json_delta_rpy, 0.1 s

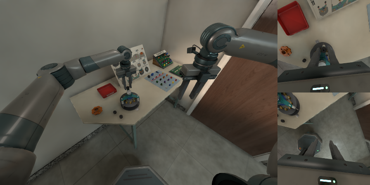R 438 -264 1008, 0 0 -100, 0 -100 0, 50. L 681 42 874, 0 0 -100, 41 -91 0, 32. Base. Camera 137 -7 1348, 71 -5 -70, -7 -100 0

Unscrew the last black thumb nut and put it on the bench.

{"left": {"rotation": {"roll": 0.0, "pitch": 0.0, "yaw": -12.4}}}
